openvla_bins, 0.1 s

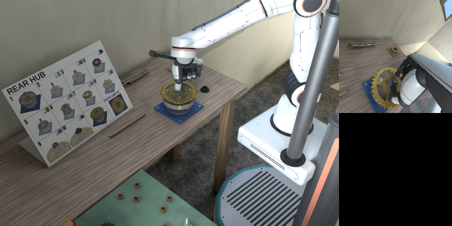R 42 -109 1452, -6 77 64, 23 -61 76, 18, tips 24 39 160, 23 96 162, 9 61 105, -14 57 94, -31 55 85. Base. Camera 957, -1 -77 -64

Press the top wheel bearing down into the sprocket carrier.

132 125 125 128 128 128 27 128 132 125 129 124 126 128 128 128 128 128 128 128 128 128 128 128 128
